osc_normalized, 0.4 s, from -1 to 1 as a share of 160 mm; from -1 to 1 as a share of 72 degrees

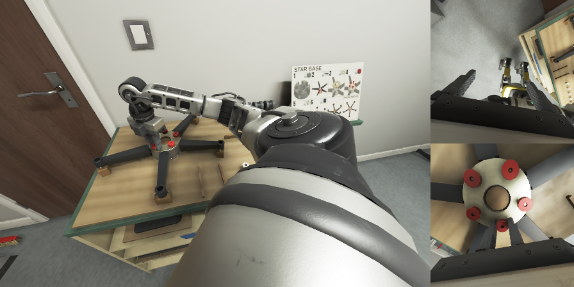R 479 -305 82, 0 0 -100, -99 -14 0, 24. L 295 235 485, 0 0 -100, 0 -100 0, 110. Base. Head -60 42. Camera 82 -72 450, 37 -64 -67, -87 -50 0

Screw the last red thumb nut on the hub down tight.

[0.000, 0.000, 0.005, 0.000, 0.000, -0.337, 0.36, 0.000, 0.000, 0.000, 0.000, 0.000, 0.000, -1.00, 0.000, 0.000, 0.000, 0.000, 0.000]
